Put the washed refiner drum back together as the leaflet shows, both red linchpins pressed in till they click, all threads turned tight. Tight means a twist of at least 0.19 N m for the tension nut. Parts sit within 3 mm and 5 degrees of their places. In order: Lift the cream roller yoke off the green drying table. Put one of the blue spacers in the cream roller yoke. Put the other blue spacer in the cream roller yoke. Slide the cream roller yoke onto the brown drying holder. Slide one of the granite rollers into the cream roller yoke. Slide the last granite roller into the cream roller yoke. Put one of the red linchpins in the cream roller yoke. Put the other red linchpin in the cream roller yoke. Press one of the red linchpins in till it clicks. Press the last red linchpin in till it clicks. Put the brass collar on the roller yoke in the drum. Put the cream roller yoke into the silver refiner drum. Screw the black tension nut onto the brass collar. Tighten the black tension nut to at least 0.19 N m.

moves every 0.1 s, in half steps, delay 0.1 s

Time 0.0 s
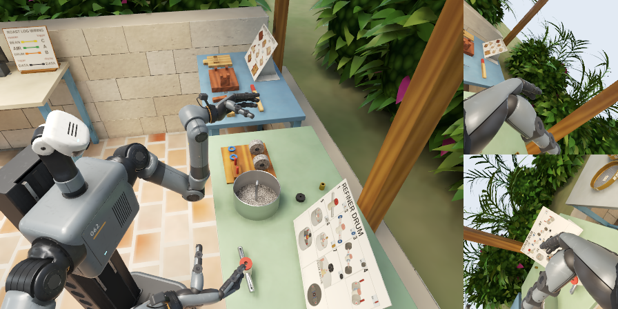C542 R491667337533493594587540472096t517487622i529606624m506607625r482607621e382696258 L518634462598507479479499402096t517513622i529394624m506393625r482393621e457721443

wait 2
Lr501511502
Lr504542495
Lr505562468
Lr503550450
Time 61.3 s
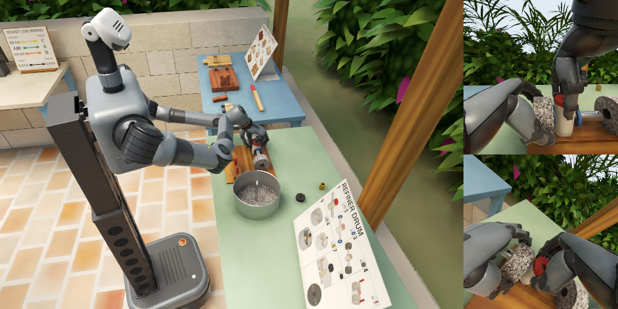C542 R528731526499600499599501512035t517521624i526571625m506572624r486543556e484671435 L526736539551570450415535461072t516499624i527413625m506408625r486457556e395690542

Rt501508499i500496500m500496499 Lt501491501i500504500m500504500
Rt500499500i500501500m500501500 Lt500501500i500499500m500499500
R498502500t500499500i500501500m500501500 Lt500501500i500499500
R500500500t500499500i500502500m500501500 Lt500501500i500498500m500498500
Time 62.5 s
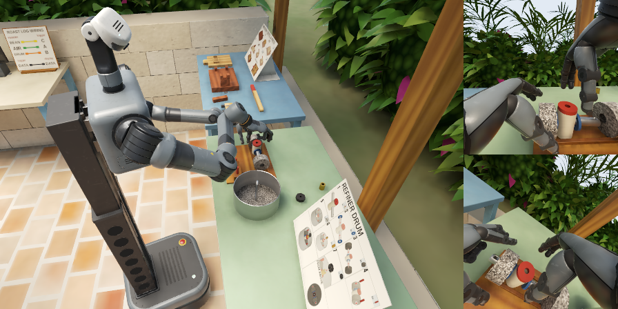C542 R529721519506600506599493511087t517495624i528598625m506599625r487541564e488672426 L521728540550571450414534462093t516509623i528400625m506398625r487459564e390690542

R497510430522504476500m500502500 L502474482522506518500
R488510440520504478500 L512482478526506520500
R482510450522504478500 L516488478526504520500
R478510454522502476500 L516490478526504520500
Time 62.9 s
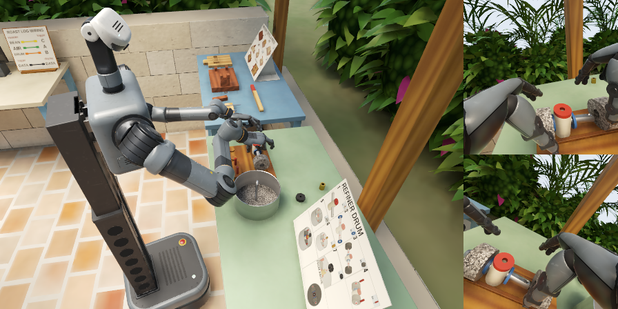C542 R529722505524595522597475505094t517492623i529602625m506602625r487540566e488678404 L521724537538584461409528470093t516509623i528400625m506398625r487460567e390692539

R474508458520502476500 L514488476528506520500
R476508466518502482500 L514490474528506520500
R484506474514502486500e488504470 L516492474526506520500
R492506486 L516492474526506522500
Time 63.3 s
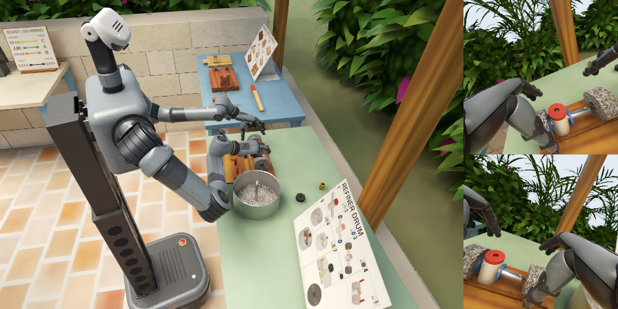C542 R525723497538586535592460498094t517492623i529602625m506602625r487540566e483681392 L524722532523595479404518479093t516509623i528400625m506398625r487460567e399692538

R498502498502500498500 L516492476528506522500
L516492476528506520500
L516492476526504518500
L512494480522504516500
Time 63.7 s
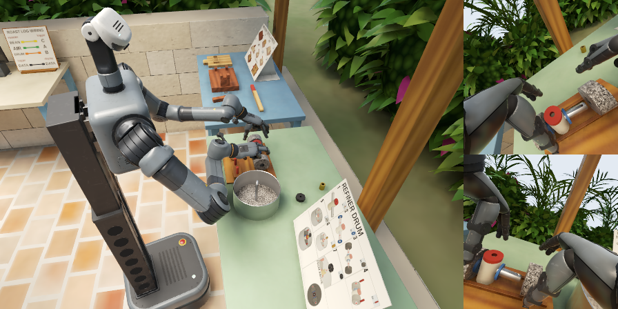C542 R524723496540584537591458497094t517492623i529602625m506602625r487540566e482681389 L527720528506600498401506485093t516509623i528400625m506398625r487460567e410689539

L508494484516504512500
L504496492508502508500
hold
L500500500500500500500
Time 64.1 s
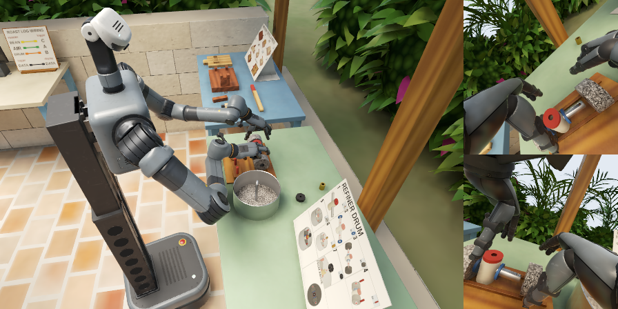C542 R524723496540584537591458497094t517492623i529602625m506602625r487540566e482681390 L529719525498600508401499487093t516509623i528400625m506398625r487460567e418686538

R498500500
R500504500 L498502498t500496501i500500499m500502500
R508518502 L500516496502498498500t500491500i499506499m500508500
R516534504 L500530496502498496500t500487500i499508499m500512500
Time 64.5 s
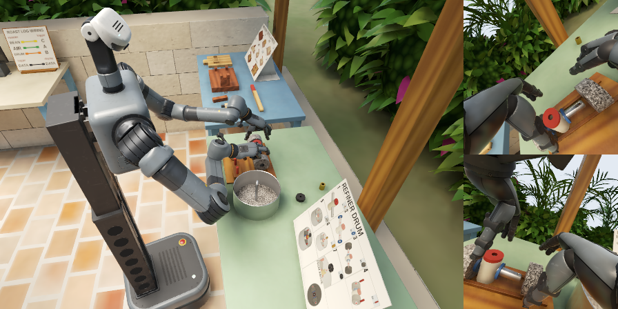C542 R524724496540584537591458497094t517492623i529602625m506602625r487540566e482681390 L529720525498600508401500487089t517506624i528402626m506400625r487460567e418686538

R522544504 L500540498502498496500t500490500i499507499m500512500
R524548504 L500542500t500497500i499507499m500505500
R522542502e502502514 L500538500t500496500i500504500m500504500
R516530502e504498512 L500526502i500503500
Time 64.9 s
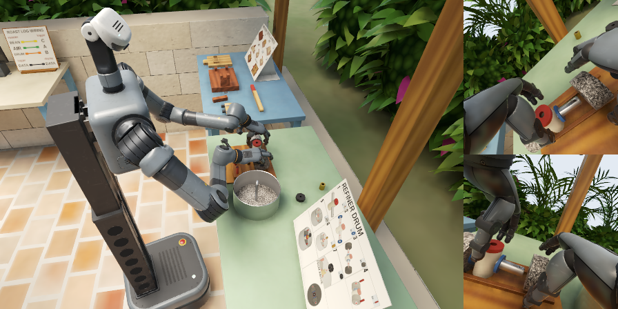C542 R529734497540584537591458497094t517492623i529602625m506602625r487540566e481683393 L529729525500600510401502486067t517496624i527412625m506412625r487460567e416688536

R508514502 L500512500t500494500m500503500
R502502500 Lt500499500m500501500
Lt500496500i500502500m500503500
Lt500501500i500501500m500499500
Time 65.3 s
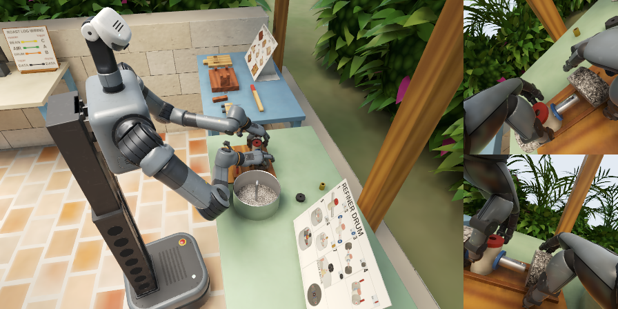C542 R531737497540584537591458498094t517492623i529602625m506602625r487540566e482683394 L529731525500600510401502486061t517491624i527414625m506414625r487460567e416689535

Rt500505501i500498500m500498500 L500500500t500499500i500501500m500502500
Rt500507501i500496500m500496500 Lt500496500i500504500m500505500
Rt500506500i500496499 Lt500496500
Rt500504500i500497500m500496500 Lt500496500i500504500m500505500
Rt500503500i500496500m500496500 Lt500496500i500505500m500505500
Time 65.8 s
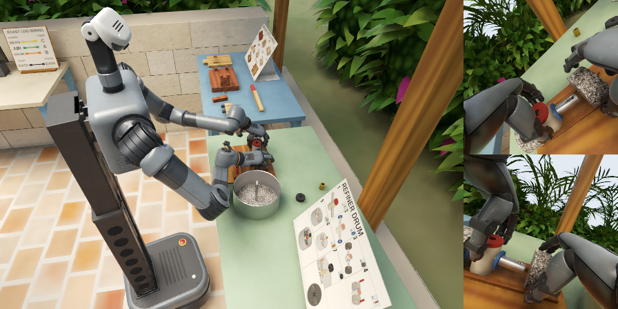C542 R531737497540584537591458498084t517498624i528597625m506599625r487540566e482683394 L529731525500600510401502486053t517488624i527418625m506419625r487460567e416689535

Rt500504500i500495500m500496500 Li500505500m500505500
Rt500504500m500496500 Lt500496500i500505500m500505500
Rt500504500i500496500m500496500 Lt500496500i499505500m500505500
Rt500499500i500495500m500501500 Lt500496500i499506500m500505500
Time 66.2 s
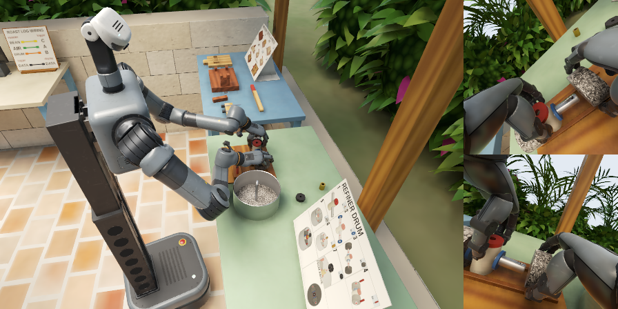C542 R531737497540584537591458498075t517502624i528592625m506595625r487540566e482683394 L529731525500600510401502486043t517484624i526423625m506425625r487460567e416689535

R500500500i500499500m500500499 Lt500501500i499506500m500501500
Rt500513500i500495500m500494499r500500499 Li499506500
Rt501528498i499489500m500487499r500500497 Lt500492499i500503499m500504499
Rt502537496i499483500m500483499 Lt501479496i499508498m500510497r500500497
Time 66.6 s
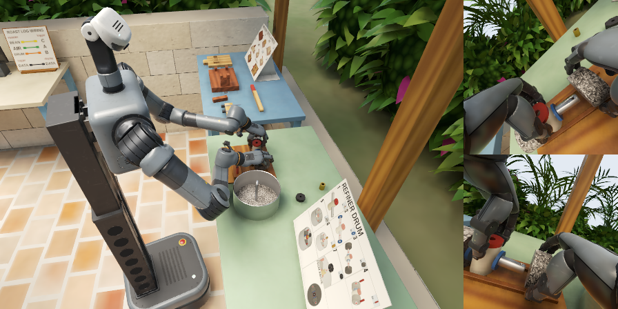C542 R531737497540584537591458498074t517502624i528590625m506594624r487540566e482683394 L529731525500600510401502486039t517484624i526429625m506427625r487460567e416689535

Rr500500497 Lt502473494i499511497m500512496
Rt503536495i499481499m500481498r500500497 Lt502475494m500512496r500500497
R500496500r500500497 L500496502496500500500t502475494i499513497m500514496r500500497
R500494500r500500497 L500492504490500500500r500500497
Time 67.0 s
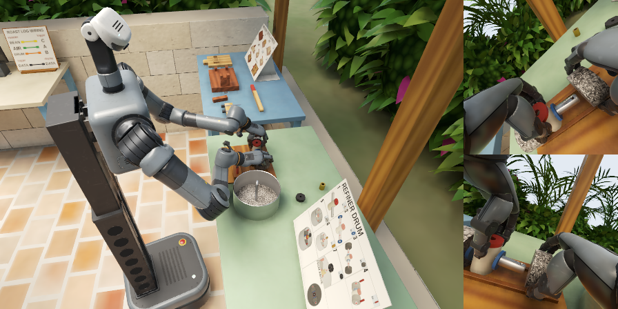C542 R531737497540584537591458498070t516505624i527590625m506593624r487540562e482683394 L529731525500600510401502486035t517480624i526429625m506428625r487459564e416689535

L500490506488500500500r500500497
Rr500501497 L500490506488502500500t503473493m500514495r500500497
Lt503470491i499514496m500515494
L500492500498500500500t503466489i499516495m500517493r500499498
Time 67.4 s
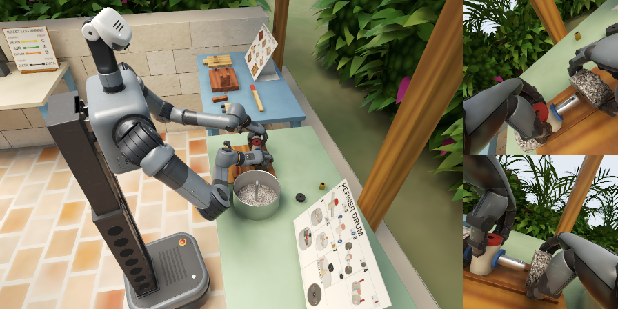C542 R531737497540584537591458498070t516504624i527589625m506592624r487540559e482683394 L529731526500600501401500486035t517481624i526430625m506429625r487459560e415688536

Rr500501499 Lt504465489i499517495m500518493r500499498
hold
Lr500499499
hold
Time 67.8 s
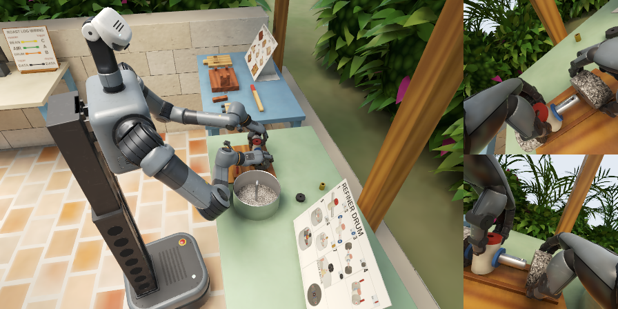C542 R531737497540584537591458498070t516504624i527589625m506592624r487542557e482683394 L529730526500600500401500486034t516480624i526430625m506429625r487458557e416688536

R494494504502502500500
R492494508
R492496508
R496496508
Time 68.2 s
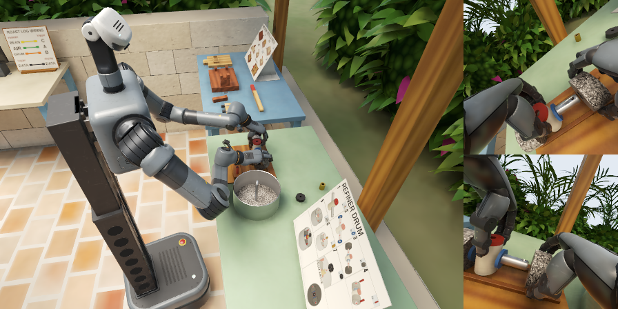C542 R530736499540584537591458496070t516504624i527589625m506592624r487542557e481683395 L529730526500600500401500486034t516480624i526430625m506429625r486458557e416688536

R496494508
R496494508
R496496508
R498496506
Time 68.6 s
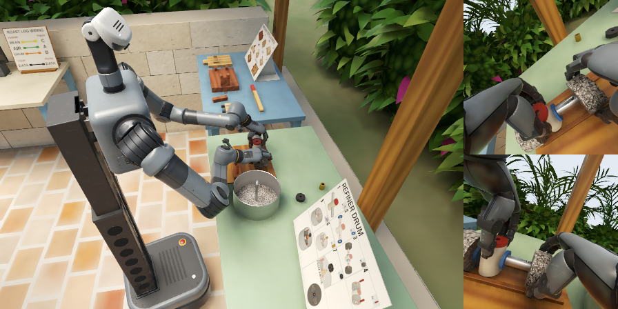C542 R530736501540584537591458496070t516504624i527589625m506592624r487542557e481683397 L529730526500600500401500486034t516480624i526430625m506429625r486458557e416688536

R498496504t504537495r500501499
hold
hold
hold
R496496508
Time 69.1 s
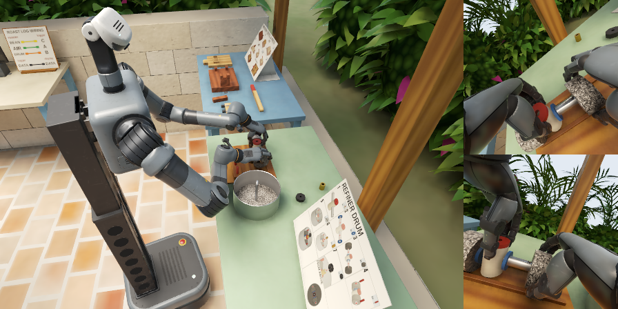C542 R530736502540584537591458496070t516504624i527589625m506592624r486543556e481684398 L529730526500600500401500486034t516480624i526430625m506429625r486458557e416688536

R496496520
R496498530
R494498534
R494496534
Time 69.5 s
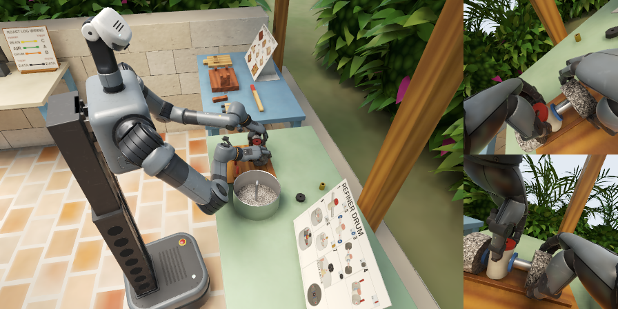C542 R529736506540584537591458496070t516504624i527589625m506592624r486543556e480684402 L529730526500600500401500486034t517480624i526430625m506429625r486458557e416688536

R494496532e502498534 L498496498
R496498526 L498498498500500502500
R496500518 L498500498500500504500
Rt505537495
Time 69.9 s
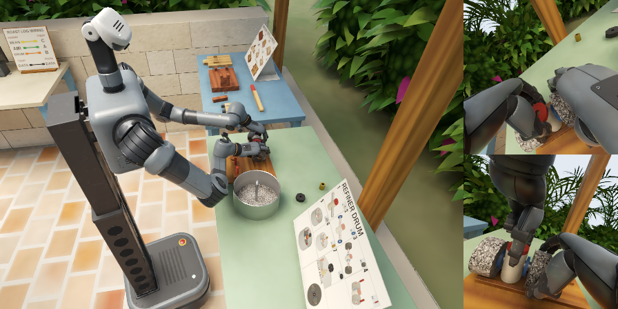C542 R528736513540584537591458496070t516504624i527589625m506592624r486543556e480684409 L529730526499600500401499486034t517480624i526430625m506429625r486458557e416688536

R498496500
hold
R498496500 L498498500
R498498500t503528498i499486500m500487499 Lt503473493i499513497m500514495
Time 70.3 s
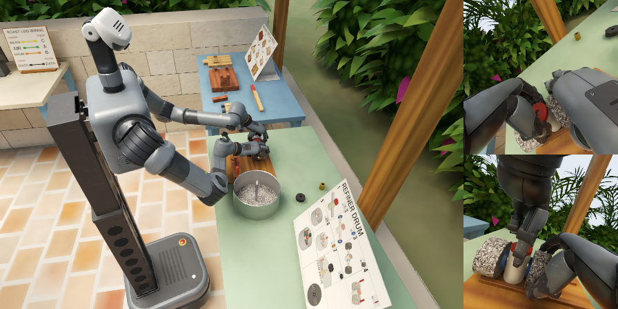C542 R528737514540584537591458497070t517504624i527589625m506592625r486543556e480684410 L529730526498600500401498486034t517480624i526430625m506429625r486458557e416688536

Rt501510500i500495500m500495500 L498496500t501491498i500504499m500505498
R498496500t500499500i500501500m500501500 Lt500501500i500499500m500499500
Rt500499500i500501500m500501500 Lt500501500i500499500m500499500
R498498500t500499500i500502500m500502500 Lt500501500i500499500m500499500
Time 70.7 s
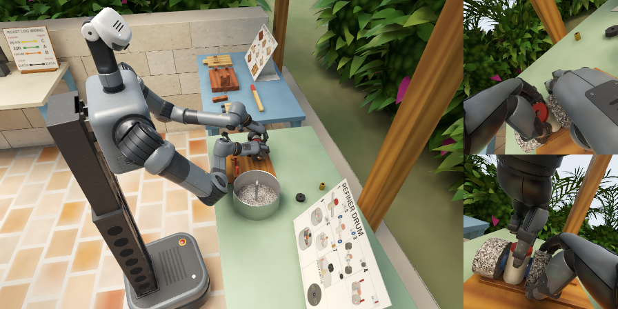C542 R528736514540584537591458497073t517502624i527590625m506593625r486543556e480684410 L529730526498600500401498486037t517482624i526429625m506428625r486458557e416688536

R498500498t500499500i500503500m500502500 Lt500501500i500498500m500498500
R498500498t500495500i501507500m500505500r500499502 Lt500504500i501495500m500495500r500501502
Rt500491500i501510500m500509500r500499505 Lt500508500i501489500m500490500r500501505
R498498498m500507500r500499505 L500496500t500509500i501488500m500489500r500502506
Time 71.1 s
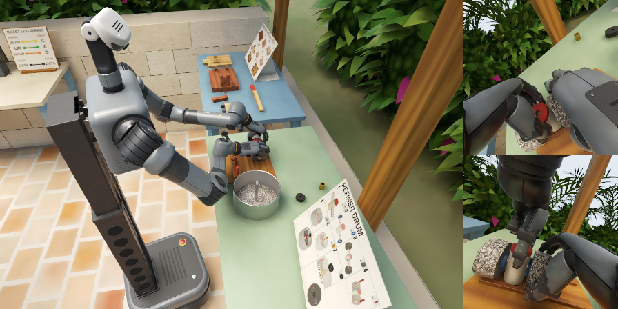C542 R528736514540584537591458496080t517499624i528594625m506596625r486543556e480684410 L529730526498600500401498486043t517484624i526426625m506424625r487458557e416688536

R492484496m500503500r500499505 L500480500r500501506
R482468492r500499505 L498464500i500497500r500501505
R474452488r500499505 L488448498500502500500t500501500r500500503
R470446478498498500500e510494466 L472440494500506500500
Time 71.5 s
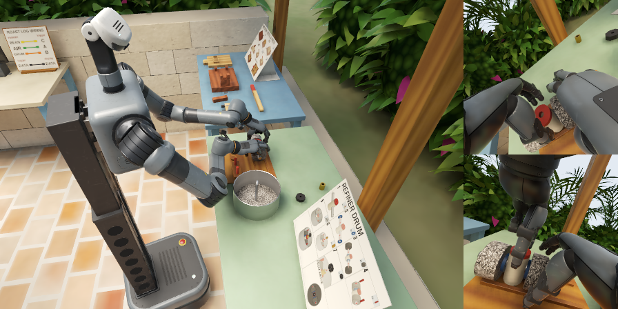C542 R526733513540584537591458497094t517492623i529602625m506603625r487541563e480684408 L529726526498600500401498486062t517493624i527414625m506414625r487460565e417687537

R468458454492488504500 L444450488500512500500r500500501e460502528
R469474428484480510500 L420466481500516500500e438506530
R469484414480476512500 L410474473500520500500
R469488412480474510500 L412480463500524500500
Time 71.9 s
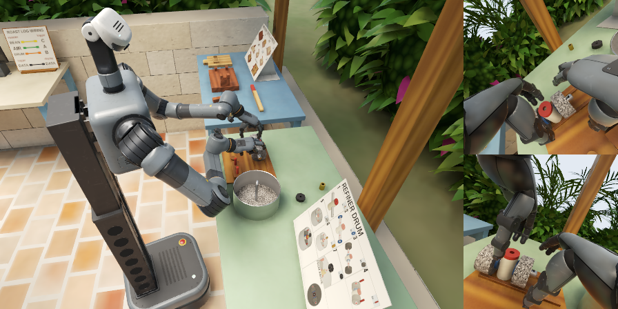C542 R519724503534587535592462506094t517492623i529602625m506603625r487540566e483682394 L517715523499600501400499494063t517493624i527414625m506414625r487460567e408688542

R471490414480474510500e509450404 L428494449500530502500
R473490418478474512500e511440412 L448510436498534502500
R475488426478472514500e509436422 L473526426498534500500
R476486436478472514500e508434436 L491536422500532500500
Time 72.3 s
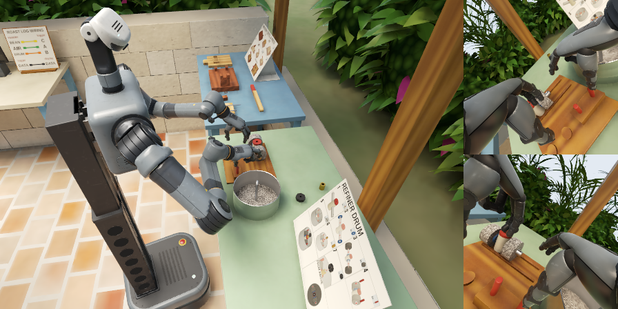C542 R512721483521594526591471530094t517492623i529602625m506603625r487540567e485672373 L502714512500600501401499516063t517493624i527414625m506414625r487460567e396689544

R480484448478474512500e510436452 L498532434500528500500
R482482460478474512500e514438466 L500524450498522500500
R482478474478474512500 L498512474
R484476484480474512500
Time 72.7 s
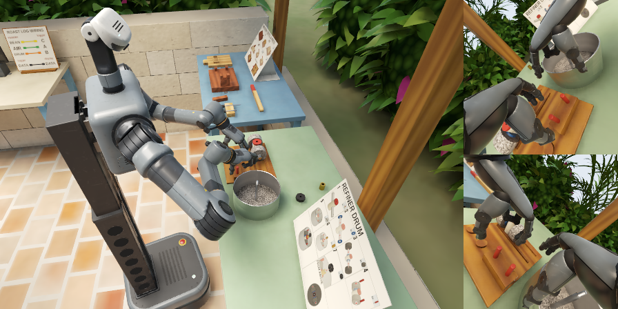C542 R507718471508599513585486552094t517492623i529602625m506602625r487540567e487658362 L501721498500600501407499537063t517493624i527414625m506414625r487460567e398690542

R488478490482478510500 L500500500
R494484492486484508500 L500500500500500500500
R496492496
hold
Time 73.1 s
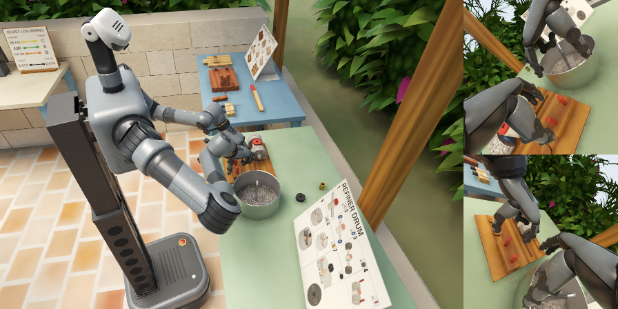C542 R504713467500600500575500566094t517492623i529602625m506602625r487540567e491649361 L501721497500600500407500537063t517493624i527414625m506414625r487460567e398690542

R500498500
hold
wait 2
L502500500
R502500502
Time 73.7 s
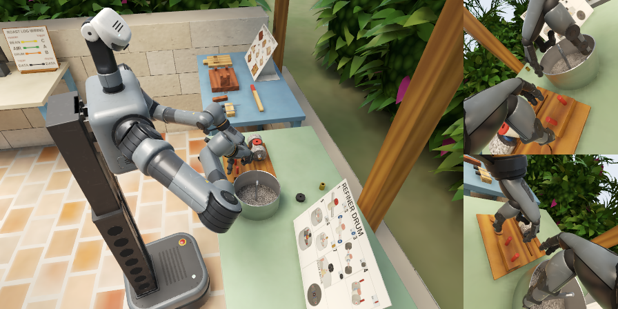C542 R504713467499600500575501566094t517492623i529602625m506602625r487540567e491648361 L501721497500600500407500537063t517493624i527414625m506414625r487460567e398690542

L500500500
R500500500
hold
L500500500
R500500500 L500506500t500496500i500504500m500506500
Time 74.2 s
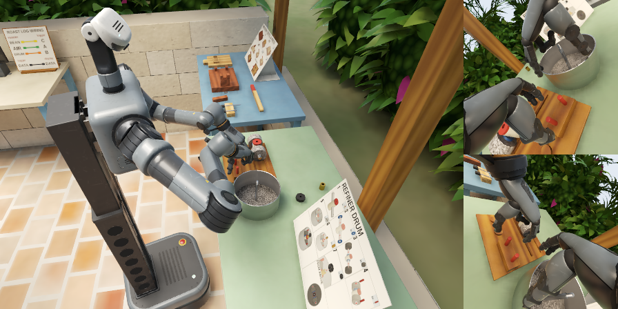C542 R505713467499600500575500566094t517492623i529602625m506602625r487540567e491648361 L501721497500600500407500537063t517493624i527414625m506414625r487460567e398690542

L500518500500502502500t500490500i499510500m500511500
L500528500t500489500i499511500m500512500
L502532500t500490500i500505500m500506500
L502530500t500497499i500504499m500504499
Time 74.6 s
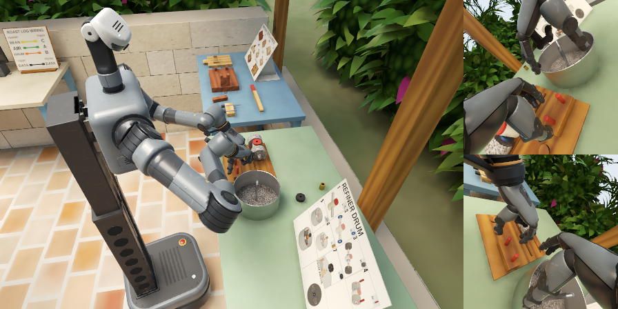C542 R505713467499600500575500566094t517492623i529602625m506602625r487540567e491648361 L501725497499600500408499538045t517485624i526423625m506424625r487460567e398690542

L500524500t500497500
L498516498t500499499i500503499m500503499
Lt501494499i500504500m500504499r500500498
L500502500t500499500i500499501m500501500r500499500
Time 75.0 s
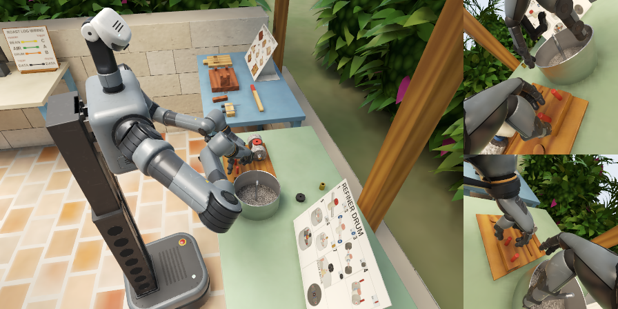C542 R505713467499600500575500566094t517492623i529602625m506602625r487540567e491648361 L501730497499600500408499538036t517480623i526427624m506428624r487460567e397691541

Lt500495500i500501500m500502500r500500499
Lt500502501i500499500m500498501r500500501
Rt500507500i499494500m500495500 Lt500497500i500505500m500504500
Rt500513500i499488500m500489500 Lt500496500
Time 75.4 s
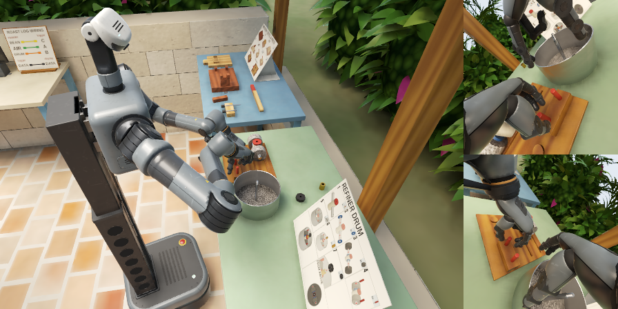C542 R505713467499600500575500566093t517492623i529601625m506602625r487540567e491648361 L501731497499600500408499538031t517477624i526428624m506429624r487460566e397691541

Rt500512500i499488500m500488500 Li500505500m500505500
Rt500511500i499489500m500488500 Lt500496500i500505500m500504500
Rt500512500i499488500m500488500 Lt500497500i500505500m500504500
Rt500513500i499489500m500488500 Lt500497500i500505500m500505500
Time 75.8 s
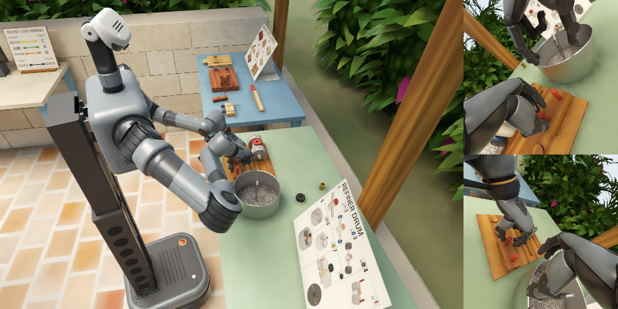C542 R505713467499600500575500566062t517508624i527585625m506587625r487540567e491648361 L501730497499600500408499538020t517472623i525435625m506435624r487460567e397691541

Rt500511500i499489500m500488500 Lt500497500i500505500m500504500
Rt500502500i500499500m500499500 Lt500496500i500505500m500505500
Rt501508499i500496499m500496499r500500498 Lt500496500i500505500m500505500
Rt500501500i500498500m500497500r500500501 Lt500496500i499505500m500505500
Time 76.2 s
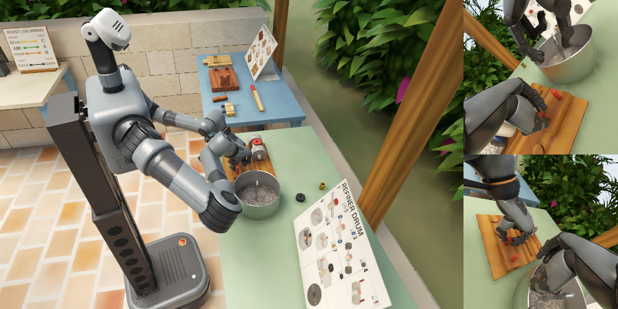C542 R505713467499600500575500566042t517518624i526576625m506577625r487540566e491648361 L501730497499600500408499538010t517468623i525441625m506441624r487460567e397691541

Rt500502500i500497500m500497500r500500501 Lt500498500i499505500m500502500
Rt500509498i499493499m500494498r500500498 Lt499500500
Rt500502500i500499500m500498500r500500499 Lt500493498i500503499m500504498r500500499
Rt500498500m500500501r500500501 Lt501485495i500505497m500507496r500500497
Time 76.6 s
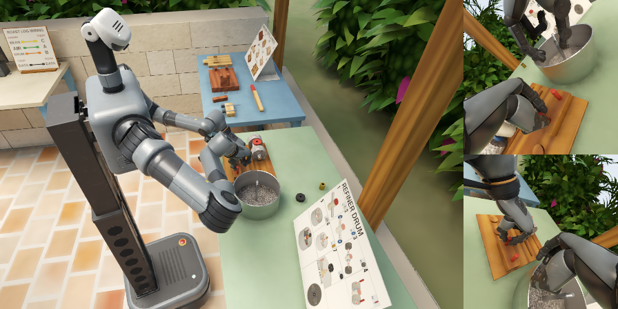C542 R505713467499600500575500566028t517526623i526570624m506571623r487540565e491648361 L501730497499600500408499538006t517467624i524447625m506443625r487460567e397691541

Rm500502501 Lt502480493i499507496m500510495
Rr500500501 Lt501483494r500500497
Ri500501500 L500490500m500512494r500500497
L500474500i500503499r500500497
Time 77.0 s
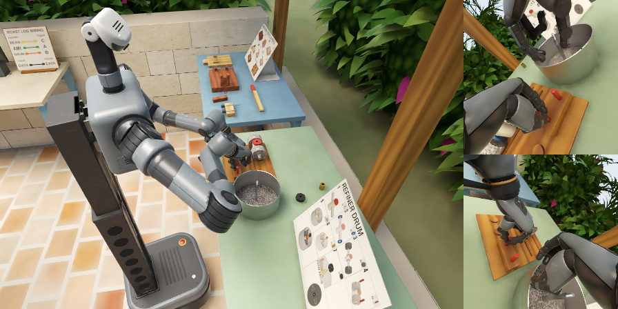C542 R505713467499600500575500566034t517522623i526572625m506572625r487540567e491648361 L501730497499600500408499538000t518463623i524451622m506442625r487460563e397691541

R500508508 L500458504r500500497
R500524524 L504446512500504500500r500500497
R500540542 L514450536500512498500
R498548558 L524468566500522498500r500499498
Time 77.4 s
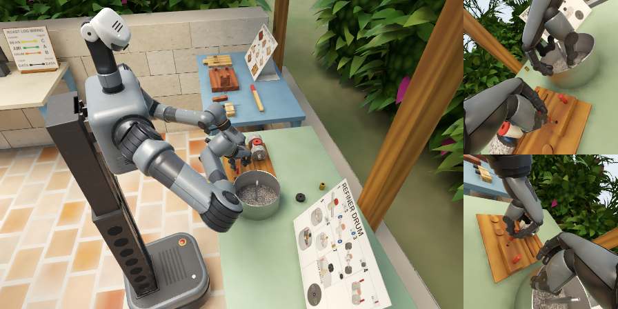C542 R505717471499600500575500566035t517521623i526573625m506573625r487540567e492651364 L502720498499600500409499541000t518463623i524451622m506443625r487460559e399689543

R494538560 L531480588498530498500
R488510550e514522548 L535484594498532496500
R488494532 L535484594498530496500m500513494r500499499
R492494512 L535482592498530496500
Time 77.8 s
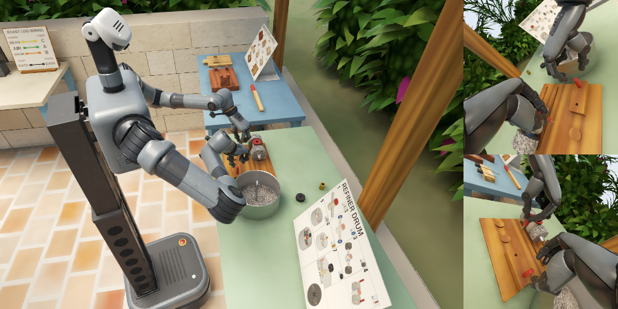C542 R502722483499600500575501566035t517521623i526573625m506573625r487540567e494660375 L509716518502600500420502559000t518463623i524451622m506443625r487459558e403680554

R498498500500500500500 L535482592498532496500
R500500498 L535484592498532496500
L537494582498528496500
L544510562500522498500
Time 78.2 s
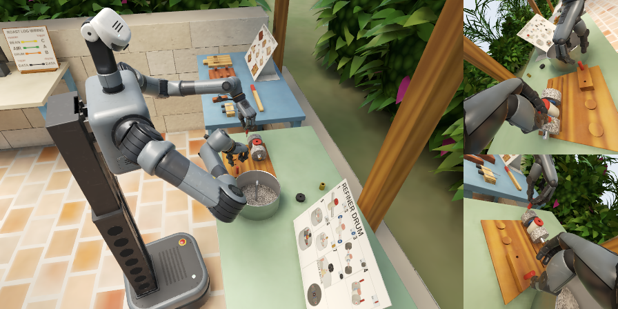C542 R502722483500600500575501566035t517521623i526573625m506573625r487540567e495660377 L516712539505600497436505576000t518463623i524451622m506443625r487458557e411671560

L544520534500514498500
L536524508
L520520498502502500500
L506508498
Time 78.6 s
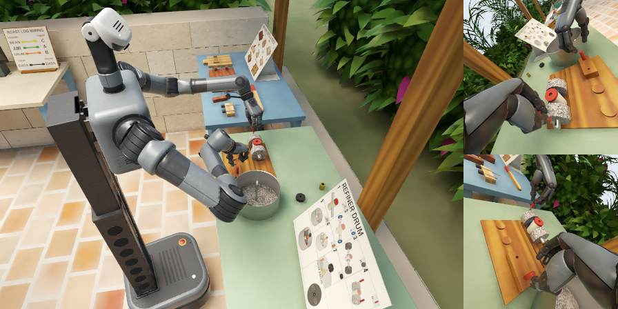C542 R502722483499600500575501566035t517521623i526573625m506573625r487540567e495660377 L525716545505600496443506582000t518463623i524451622m506443625r487458557e422667557

hold
hold
L500500500t500485494i500502499m500513493r500499500
R500506500 L502502498
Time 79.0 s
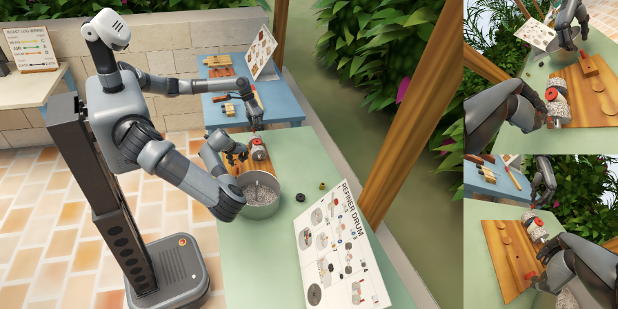C542 R502722483499600500575501566035t517521623i526573625m506573625r487540567e495660377 L525717545505600496443506582000t518463623i524451622m506443625r487458557e424667556

R502518500 L502504498502500500500
R500526500 L502508500
R500530500 L500510500
R500530500 L500512500
